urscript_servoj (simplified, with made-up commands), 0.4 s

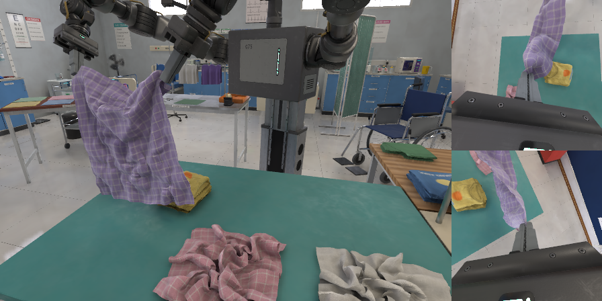R joints 109 25 -93 44 -73 26 14, 749 -245 1219, 37 46 -80, 87 12 47, 2. L joints 114 22 -99 75 -59 20 74, 687 97 1220, 34 -46 -82, -93 -26 -24, 1. Torso joints 783. Base. Camera 1061 580 1277, -71 -59 -37, -64 77 0
right: servoj([1.9036, 0.4319, -1.6271, 0.7652, -1.2654, 0.4570, 0.2405])
right: rq_move(251)
left: servoj([1.9932, 0.3921, -1.7363, 1.3016, -1.0269, 0.3467, 1.2957])
left: rq_move(252)
set_torso([0.783])
set_base([0.000, 0.000, 0.0000])

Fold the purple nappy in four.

right: servoj([2.0015, 0.4473, -1.7652, 0.7422, -1.2376, 0.6849, 0.3338])
right: rq_move(255)
left: servoj([2.0399, 0.4566, -1.7086, 1.2804, -1.0388, 0.4747, 1.2293])
left: rq_move(255)
set_torso([0.784])
